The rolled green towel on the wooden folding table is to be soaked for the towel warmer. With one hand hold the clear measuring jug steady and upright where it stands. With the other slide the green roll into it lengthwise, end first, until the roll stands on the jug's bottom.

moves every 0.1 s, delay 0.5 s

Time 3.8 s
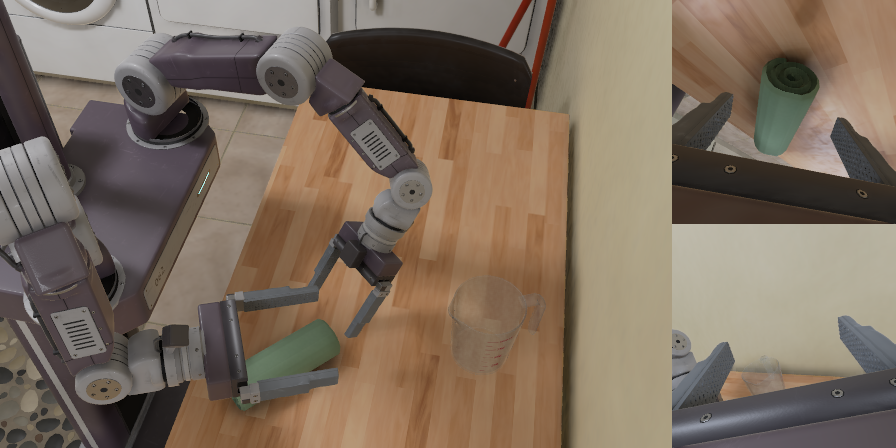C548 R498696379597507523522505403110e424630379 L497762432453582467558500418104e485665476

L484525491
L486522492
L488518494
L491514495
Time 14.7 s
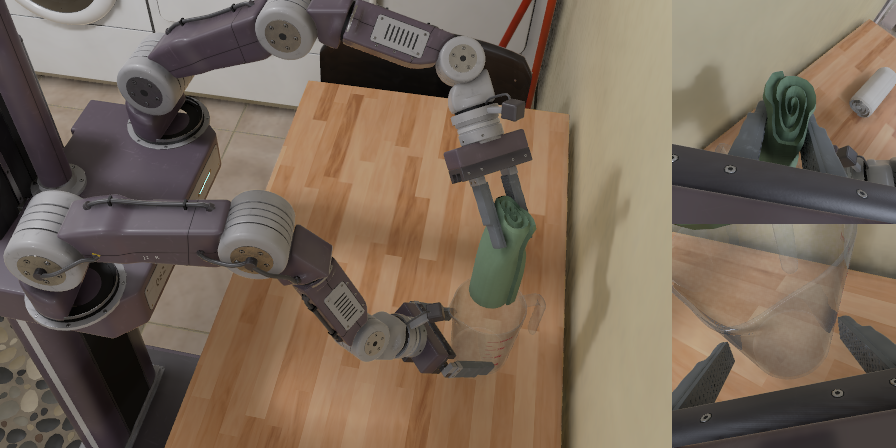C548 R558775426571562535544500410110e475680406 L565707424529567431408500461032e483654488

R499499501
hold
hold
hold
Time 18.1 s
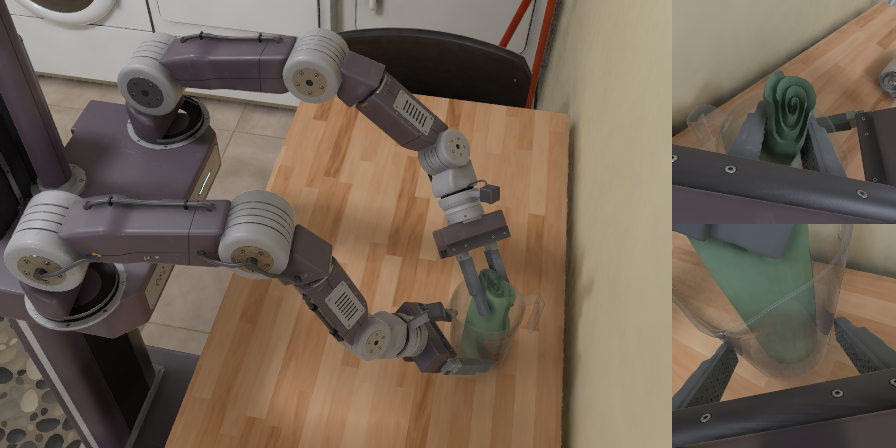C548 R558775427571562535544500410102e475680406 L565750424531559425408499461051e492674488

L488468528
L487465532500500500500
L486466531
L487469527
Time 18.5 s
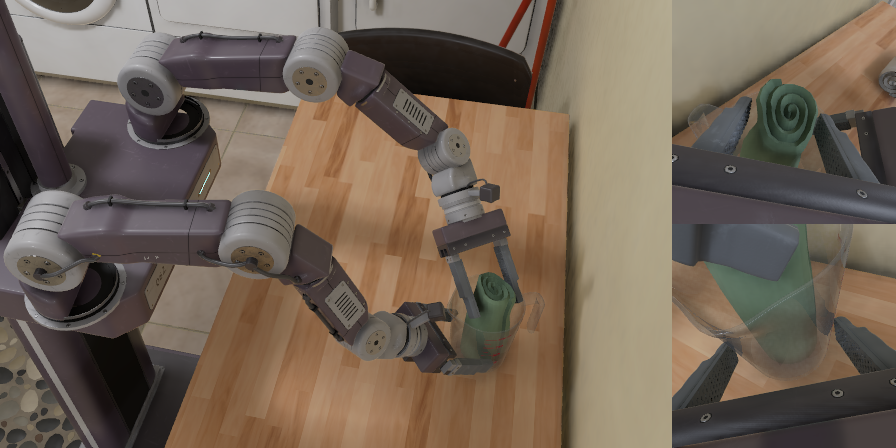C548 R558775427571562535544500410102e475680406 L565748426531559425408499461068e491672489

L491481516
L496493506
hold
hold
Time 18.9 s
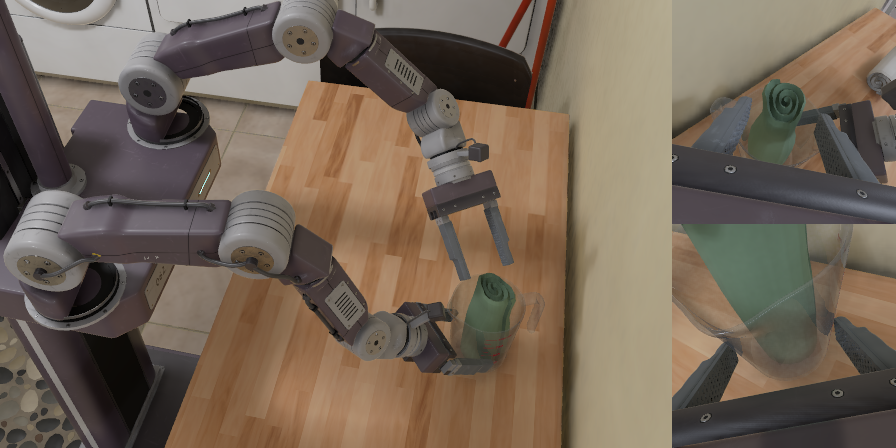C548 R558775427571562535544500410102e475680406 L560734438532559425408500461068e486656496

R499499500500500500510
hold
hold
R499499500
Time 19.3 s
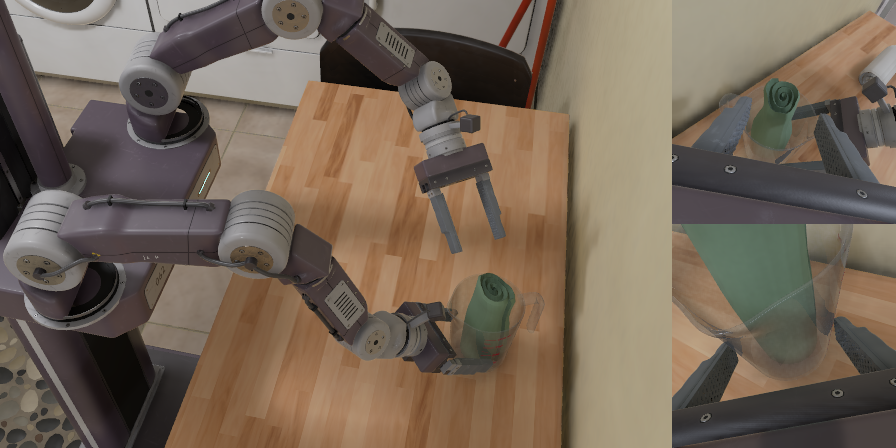C548 R558775427571562535544500410102e475680406 L558729442531559425408499461068e484652498

R497498499
R487492494
R475486488
R465481484
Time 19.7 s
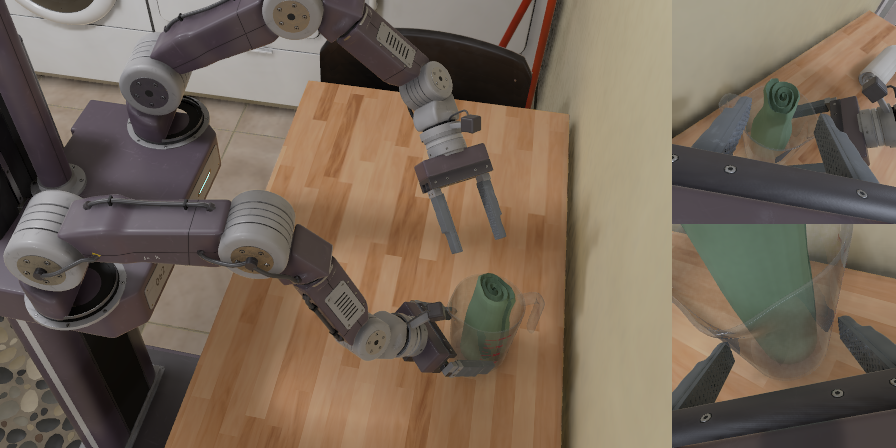C548 R558775427571562535544500410110e475680406 L558729442531559425408499461068e484652498

R461479482
R461479483
R466482485500499500500
R479489491
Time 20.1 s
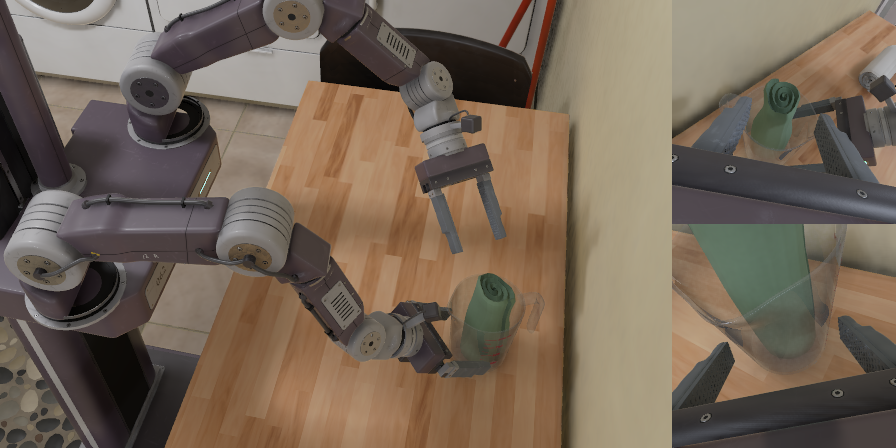C548 R553773424571562534544500410110e474675404 L558730442531559425408499461068e484652498

R492496497
hold
hold
hold
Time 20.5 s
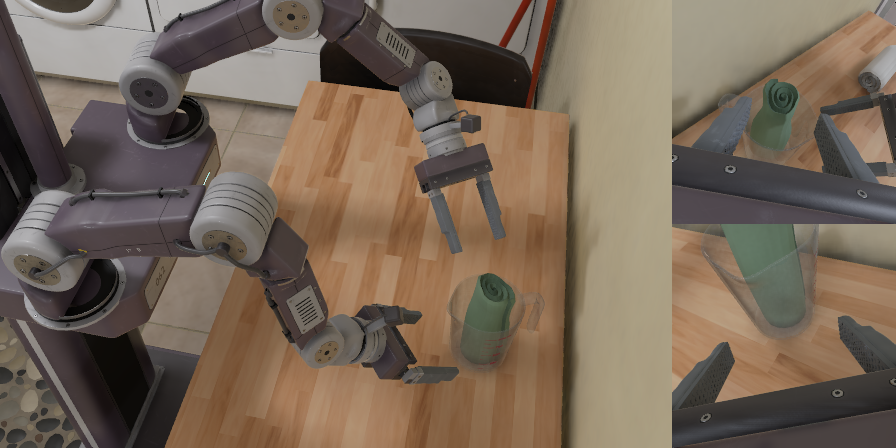C548 R538764417571562534544500410110e469662398 L557729442531559425408499461068e484652498

hold
hold
hold
hold
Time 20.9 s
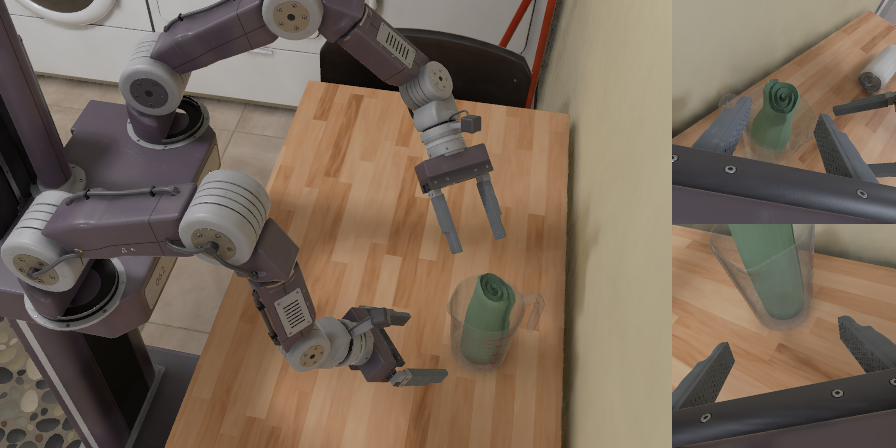C548 R536764416571562535544500410110e468661397 L558730442531559425408499461068e484652498

hold
hold
hold
hold
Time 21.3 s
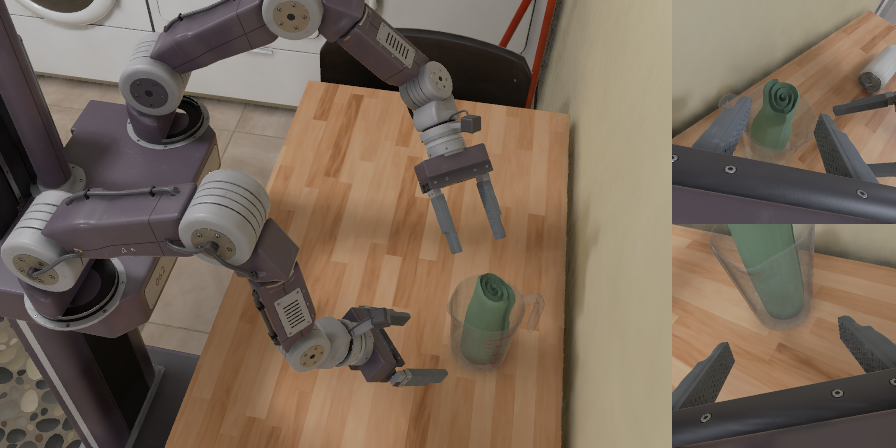C548 R536764416571562535544500410110e468661397 L557729442531559425408499461068e484652498

hold
hold
hold
hold
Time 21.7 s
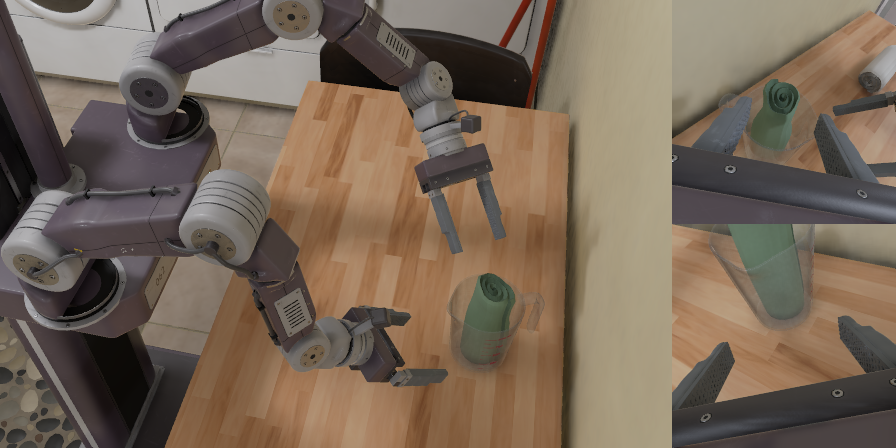C548 R536764416570562535544500410110e468661397 L558729442531559425408499461068e484652498

done
